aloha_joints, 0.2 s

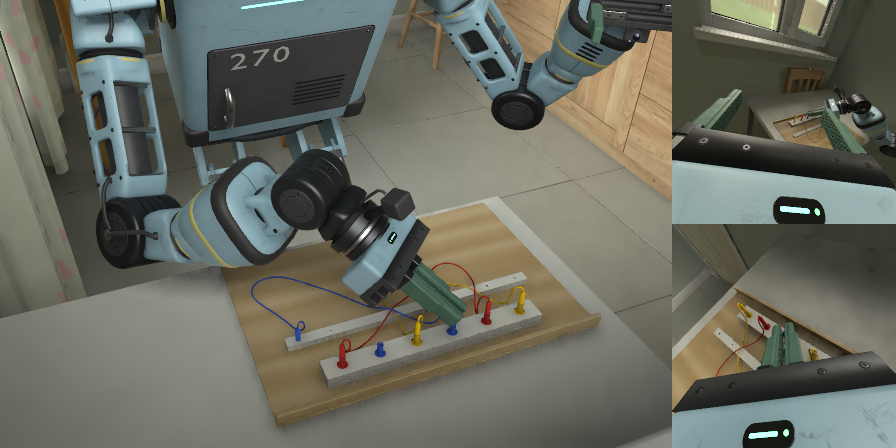R joints 65 8 -37 103 -152 68 2, 594 29 815, 58 58 -57, 71 -71 -1, 5. L joints 35 30 46 134 -88 75 -20, 436 369 1023, 81 -59 -7, -59 -81 2, 110. Torso joints 323. Camera 1063 -271 1354, -75 26 -61, 35 94 -2
[0.613, 0.517, 0.796, 2.339, -1.539, 1.314, -0.354, 1.00, 1.135, 0.131, -0.639, 1.805, -2.650, 1.189, 0.027, 0.04, 0.323]

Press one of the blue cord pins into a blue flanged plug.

[0.614, 0.518, 0.797, 2.339, -1.538, 1.314, -0.352, 1.00, 1.144, 0.126, -0.642, 1.802, -2.659, 1.214, 0.040, 0.16, 0.322]
